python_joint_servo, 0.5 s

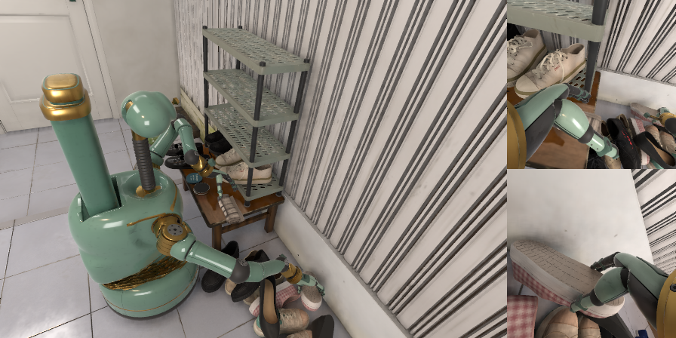R joints 71 47 77 56 31 42 -96, 525 -412 135, 13 -21 -97, 81 -54 22, 72, tips 14 4 107, 18 85 105, 2 91 105. L joints 132 26 84 131 82 68 -15, 335 -34 421, 15 -74 -66, -83 -46 32, 81, tips 13 13 102, 18 -92 103, 4 -92 104. Torso joints 15. Camera -5 -727 1150, 42 66 -62, 88 -47 9
right.servo_j([1.233, 0.827, 1.350, 0.985, 0.545, 0.725, -1.668])
right.gripper.move(0.072)
right.move_thumb(0.014, 0.004, 0.107)
right.move_index(0.018, 0.085, 0.105)
right.move_middle(0.002, 0.091, 0.105)
left.servo_j([2.310, 0.462, 1.468, 2.295, 1.437, 1.181, -0.264])
left.gripper.move(0.081)
left.move_thumb(0.013, 0.013, 0.102)
left.move_index(0.018, -0.092, 0.103)
left.move_middle(0.004, -0.092, 0.104)
torso.move(0.015)

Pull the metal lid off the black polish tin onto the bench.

right.servo_j([1.326, 0.706, 1.291, 1.002, 0.583, 0.969, -1.810])
right.gripper.move(0.057)
right.move_thumb(0.015, 0.046, 0.100)
right.move_index(0.016, 0.059, 0.108)
right.move_middle(0.004, 0.073, 0.106)
left.servo_j([2.310, 0.462, 1.468, 2.295, 1.437, 1.182, -0.263])
left.move_index(0.018, -0.091, 0.103)
